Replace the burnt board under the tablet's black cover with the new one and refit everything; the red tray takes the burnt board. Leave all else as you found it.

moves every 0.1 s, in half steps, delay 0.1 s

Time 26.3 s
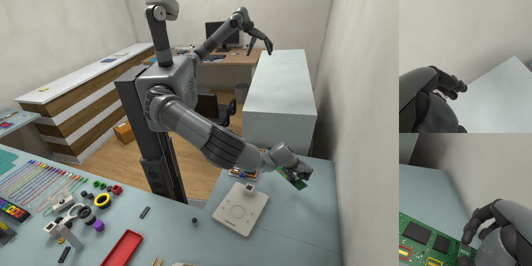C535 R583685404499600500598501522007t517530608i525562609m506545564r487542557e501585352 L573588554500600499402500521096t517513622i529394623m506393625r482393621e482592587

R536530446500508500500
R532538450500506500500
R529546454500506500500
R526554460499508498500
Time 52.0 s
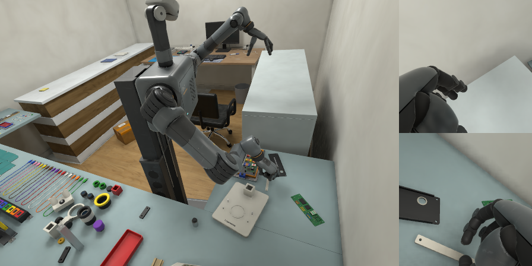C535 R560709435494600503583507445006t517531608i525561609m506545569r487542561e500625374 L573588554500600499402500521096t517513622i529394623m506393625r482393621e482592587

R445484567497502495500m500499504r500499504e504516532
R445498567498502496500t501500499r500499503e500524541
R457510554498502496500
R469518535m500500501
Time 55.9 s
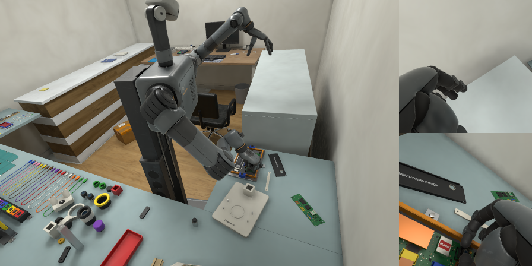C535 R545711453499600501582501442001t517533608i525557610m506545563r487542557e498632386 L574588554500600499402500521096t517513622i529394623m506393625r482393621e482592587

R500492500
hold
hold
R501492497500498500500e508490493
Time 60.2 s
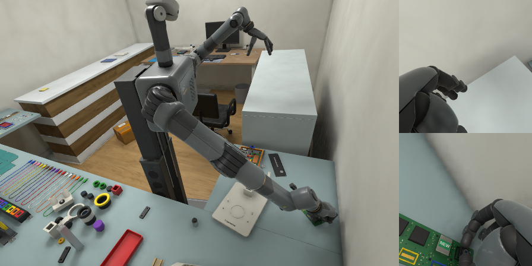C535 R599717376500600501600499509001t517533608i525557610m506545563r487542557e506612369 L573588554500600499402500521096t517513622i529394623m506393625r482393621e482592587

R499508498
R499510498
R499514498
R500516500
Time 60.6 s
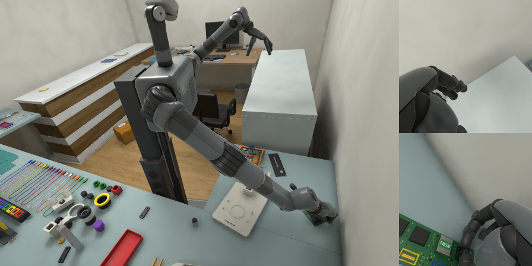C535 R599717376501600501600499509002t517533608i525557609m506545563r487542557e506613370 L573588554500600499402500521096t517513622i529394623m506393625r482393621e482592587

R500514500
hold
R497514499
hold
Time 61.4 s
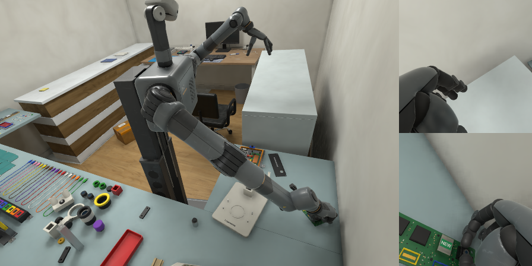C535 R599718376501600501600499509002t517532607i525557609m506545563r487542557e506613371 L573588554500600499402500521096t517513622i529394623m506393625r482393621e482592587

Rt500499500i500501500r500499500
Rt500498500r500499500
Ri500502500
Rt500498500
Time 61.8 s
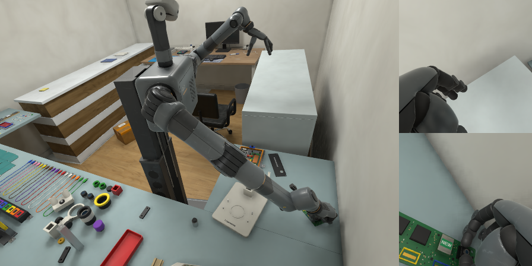C535 R599718376501600501600499509004t517531607i525557609m506545563r487542557e506613370 L573588554500600499402500521096t517513622i529394623m506393625r482393621e482592587

R500500500
R500488500i500501500
R498474501500498500500
R494456506500494500500t500501500i500502500m500499504r500499503
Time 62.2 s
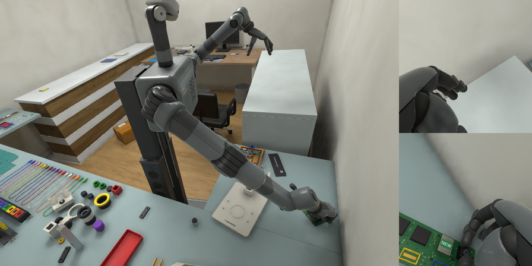C535 R599716377500600500600500510005t517530607i525559609m506545563r487542557e506613370 L574588554500600499402500521096t517513622i529394623m506393625r482393621e482592587

R487444518503490501500t500499500i500504500m500500506r500499505
R470448541501484502500i500504500m500500506r500499505
R454460566500478500500i500503500m500500506r500499506
R445476583500476500500i500502500m500500505r500500505
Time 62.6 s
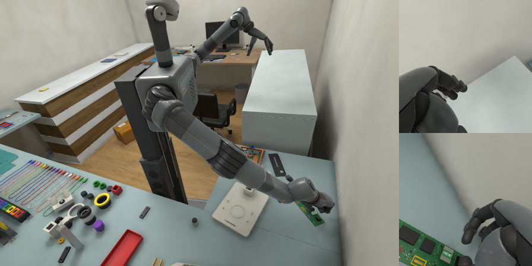C535 R594706383500600501598500519008t517530607i525563609m506545569r487540562e504603360 L574588554500600499402500521096t517513622i529394623m506393625r482393621e482592587

R441490587501476502500m500499505r500500504
R440496590501476502500
R440500590500476500500e492498493
R440502590502476499500e497502499
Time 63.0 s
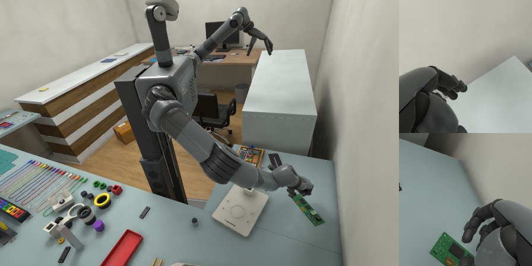C535 R581703403500600500593500537008t517529607i526564609m506544574r487540566e499601355 L573588554500600499402500521096t517513622i529394623m506393625r482393621e482592587

R442502589501476502500e499506503
R440502590501474502500e504508507
R440500590501474502500
R441500587501476502500
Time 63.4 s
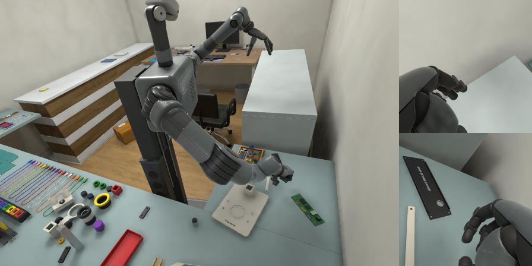C535 R568703422500600501584499554008t517529607i526564609m506544575r487540566e499602355 L573588554500600499402500521096t517513622i529394623m506393625r482393621e482592587

R441500587500476500500
R440502590500476500500
R442502589500476500500
R442500589500476500500
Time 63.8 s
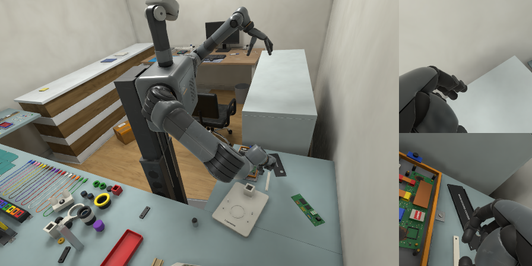C535 R555703442500600501573500568008t517529607i526564609m506544575r487540566e502605359 L573588554500600499402500521096t517513622i529394623m506393625r482393621e482592587

R443502586501476502500e525510537
R453514572501478502500e521516539
R464528552500482500500e512524534
R480532527500490500500
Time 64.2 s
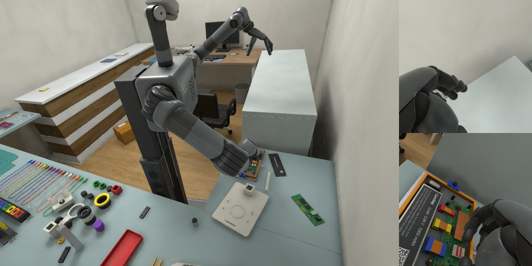C535 R544705459500600501560500580008t517529607i526564609m506544575r487540566e506608366 L573588554500600499402500521096t517513622i529394623m506393625r482393621e482592587

R493528508500496500500
R498516501
hold
hold
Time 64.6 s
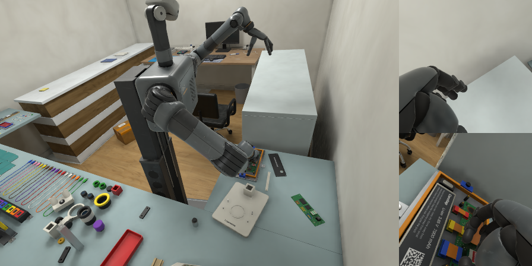C535 R542710461500600500558500581008t517529607i526564609m506544575r487540566e506612370 L573588554500600499402500521096t517513622i529394623m506393625r482393621e482592587

hold
R500504500
R500508500502498499500
R500510500
R500512500
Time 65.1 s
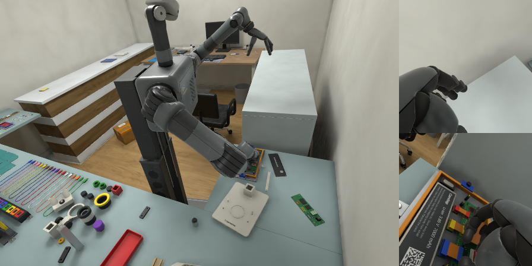C535 R543711461500600501557499582008t517529607i526564609m506544575r487540566e506613370 L573588554500600499402500521096t517513622i529394623m506393625r482393621e482592587

R500510500
R500506500
hold
hold
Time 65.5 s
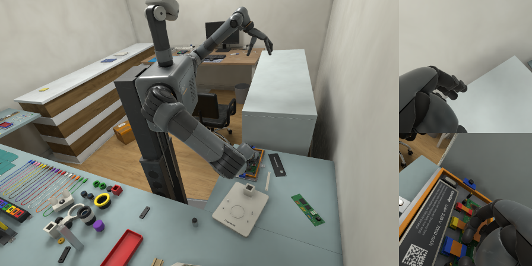C535 R543713461500600501557499582008t517529607i526564609m506544575r487540566e505615371 L573588554500600499402500521096t517513622i529394623m506393625r482393621e482592587

R500500500t501502500i500497500
Rt501505500i500495500
hold
Rt500499500i499495500
Rt501502499i500496498
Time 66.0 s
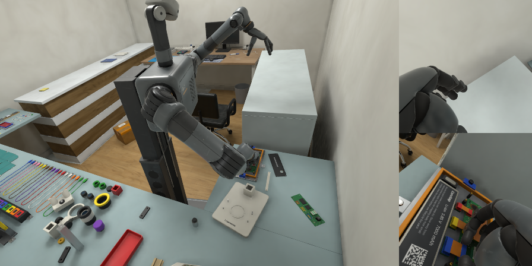C535 R543713461500600501557499582005t517531608i525561609m506544575r487540566e505615371 L573588554500600499402500521096t517513622i529394623m506393625r482393621e482592587

Rt501510495i499489493m500500498r500500498
Rt503519491i499484489m500500497r500500497
Rt503521489i498482487
Rt503522489i498480487m500500497r500500497
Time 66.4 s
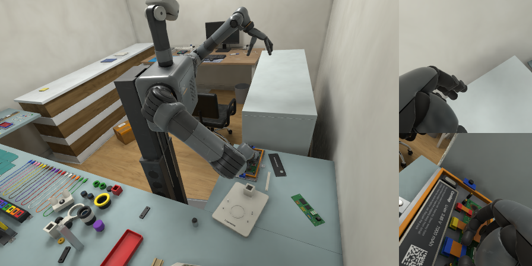C535 R543713461500600501557499582005t517530608i525560609m506544572r487540564e505615371 L573588554500600499402500521096t517513622i529394623m506393625r482393621e482592587

Rm500500497r500500497
Rm500500497
Rm500500497r500500497
hold
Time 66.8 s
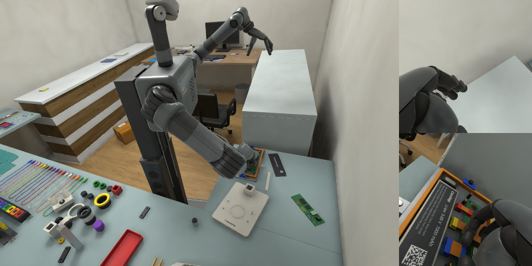C535 R543713461500600501557499582005t517531608i525560610m506544569r487540561e505615371 L573588554500600499402500521096t517513622i529394623m506393625r482393621e482592587

Rm500500497r500501497
R500496500
R500492500m500500497r500501498
R500486500
R500480500
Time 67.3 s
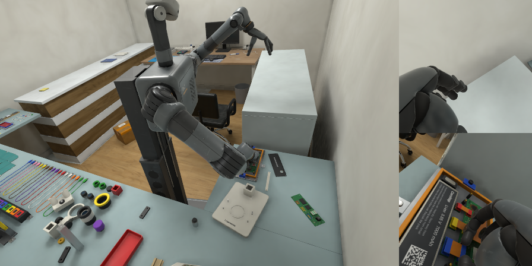C535 R543713461500600501557499582005t517531608i525560610m506544566r487541558e505615371 L574588554500600499402500521096t517513622i529394623m506393625r482393621e482592587

R498474501i498479485m500501499r500501499
R490480503
R476486511
R462492519
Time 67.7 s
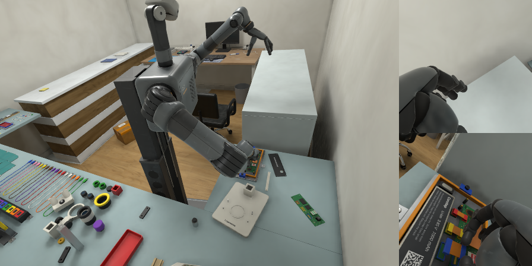C535 R542708462500600501557499582005t515532608i525560610m506545564r487542557e506612369 L573588554500600499402500521096t517513622i529394623m506393625r482393621e482592587

R460502518
R465512515e492518507
R478518510
R492518502t506521488r500501500
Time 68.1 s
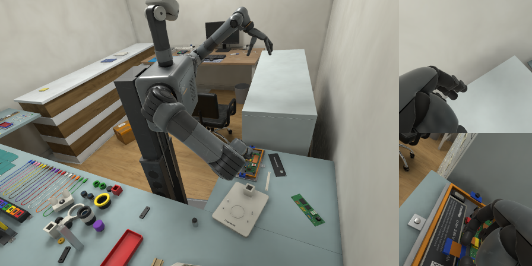C535 R534708465500600501557499582005t515532608i525560610m506545564r486542556e504615369 L573588554500600499402500521096t517513622i529394623m506393625r482393621e482592587

R498510501
hold
hold
hold
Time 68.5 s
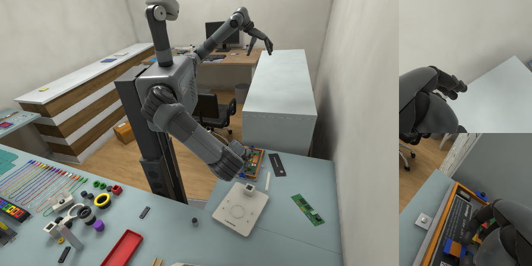C535 R533711466500600501557499582005t515532608i525560610m506545564r486543556e503617370 L574588554500600499402500521096t517513622i529394623m506393625r482393621e482592587

R502506499502500504500
R504510498505500504500
R502508499505500504500
R499506498
hold
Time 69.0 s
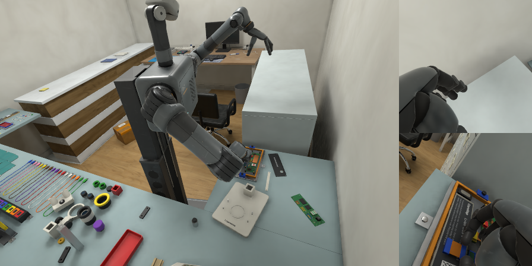C535 R533712466498600504557499582005t515532608i525560610m506545564r486543556e503617370 L573588554500600499402500521096t517513622i529394623m506393625r482393621e482592587

hold
R500500500t507521488
hold
hold
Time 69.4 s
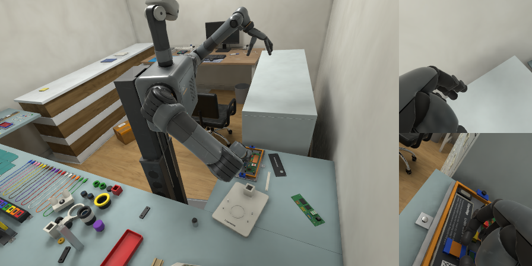C535 R533712466497600504557499582005t515532608i525560610m506545564r486543556e503617370 L573588554500600499402500521096t517513622i529394623m506393625r482393621e482592587

hold
Rt504513493i499486491
Rt501502499i500497499
Rt500499500i500501500
Rt500498500i500502500
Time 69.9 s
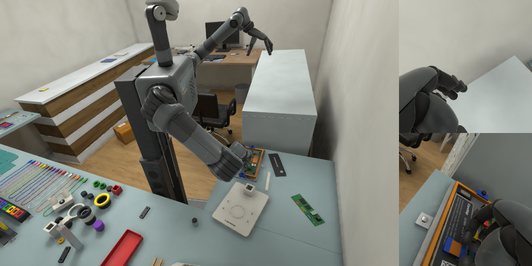C535 R533712466497600504557499582005t516531608i525560610m506545564r486543556e503617370 L573588554500600499402500521096t517513622i529394623m506393625r482393621e482592587

Rt500497500i500503500
Rt500496500i500505500m500499502r500499502
Rt500498499i500503499m500500506r500498506
Rt501500499i500501499m500498507r500497506
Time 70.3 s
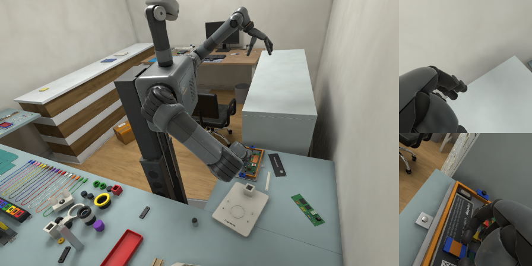C535 R533712466497600504557499582010t516528608i525564610m506544565r486543557e503617370 L573588554500600499402500521096t517513622i529394623m506393625r482393621e482592587

R500496500m500499507r500498507
R500484500m500500505r500499505
R510476501499500498500m500501504
R531472510
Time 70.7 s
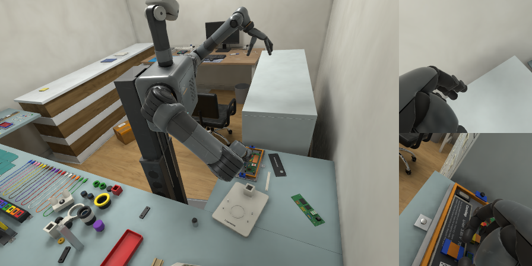C535 R533710466497600504557498582009t517528607i526564609m506543573r487540565e503616370 L573588554500600499402500521096t517513622i529394623m506393625r482393621e482592587

R548478517496500497500i500499499r500500501
R558492523t501504499i500495498r500501500
R555506520496500497500t501500500i500498500r500500501
R531516510t501503499i500497499
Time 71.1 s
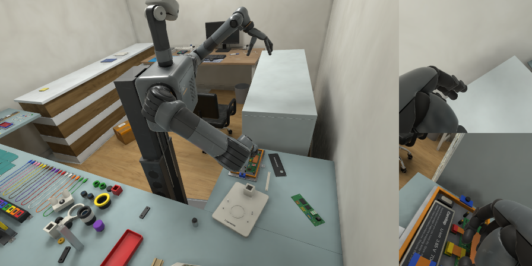C535 R544707470499600502557499582007t517530607i525562608m506544575r487540566e509612374 L573588554500600499402500521096t517513622i529394623m506393625r482393621e482592587

R510518501t501509497i499492496m500500497r500500498
Rt500499500i500499500m500500501r500501500
R499502498t499499501i500502501m500500501r500500501
Rt499496502r500500501
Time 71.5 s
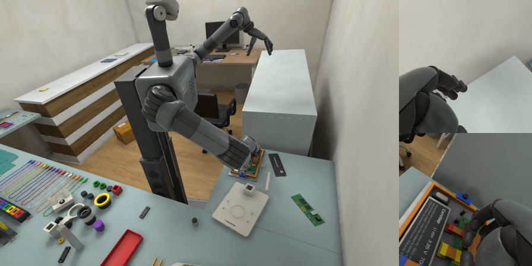C535 R547710470500600501557500582001t518534606i525558607m506544574r487541566e511613378 L573588554500600499402500521096t517513622i529394623m506393625r482393621e482592587

Ri500503501
R500502500
R499506498
R497510499
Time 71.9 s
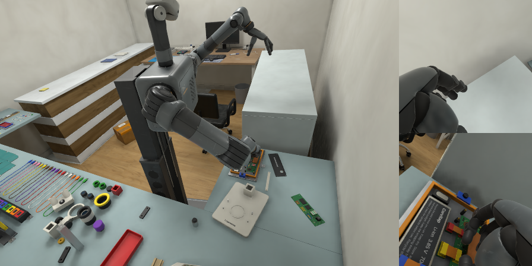C535 R547710470500600501557500582005t517531607i525562609m506544575r487541567e510613378 L574588554500600499402500521096t517513622i529394623m506393625r482393621e482592587

R497512499
R497512499
R500508500
R500506500
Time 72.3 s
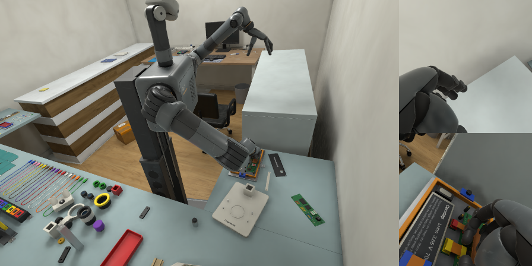C535 R546713470500600501557499582005t517531607i525562609m506544575r487541567e509615379 L573588554500600499402500521096t517513622i529394623m506393625r482393621e482592587

hold
hold
Rt500503500i500499500
R500500500t500506500i499496500
hold
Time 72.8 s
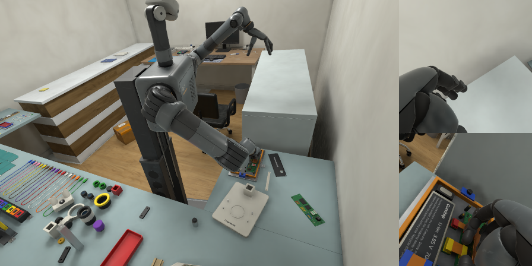C535 R546713470500600501557499582005t517531607i525562609m506544575r487541567e509616379 L573588554500600499402500521096t517513622i529394623m506393625r482393621e482592587

Rt500501500i499495500
Rt501501499i500498499
Rt501509495i499491495m500500498r500500498
Rt503517490i499485489m500500497r500500497
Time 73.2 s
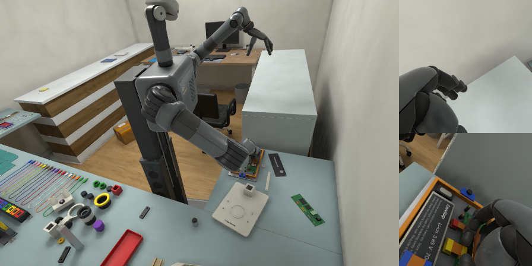C535 R546713470500600501557499582002t517533608i525559609m506544575r487541567e509616379 L573588554500600499402500521096t517513622i529394623m506393625r482393621e482592587

Rt504521488i499482487
Rm500500497r500500497
Rt504521488i499481487m500500497r500500497
Rm500500497
Rm500500497r500500497
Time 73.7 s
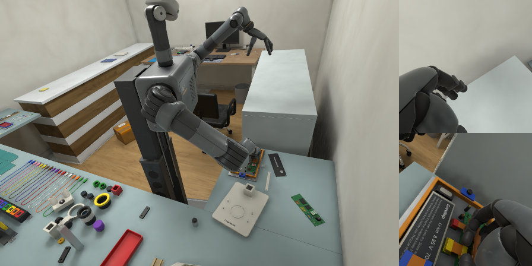C535 R546713470500600501557499582002t517533608i525559609m506544571r487541562e509616379 L573588554500600499402500521096t517513622i529394623m506393625r482393621e482592587

hold
Rm500500497r500500497
R500498500
R500492500m500500497r500501498
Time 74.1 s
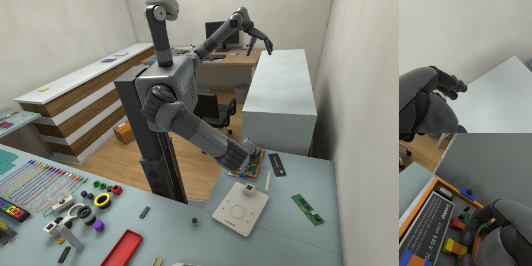C535 R546713470500600501557499582002t517534608i525559609m506544567r487541559e509616379 L573588554500600499402500521096t517513622i529394623m506393625r482393621e482592587

R500486500
R500480500
R497480499i498480486m500501498r500501499e509482495
R492480502e509482495
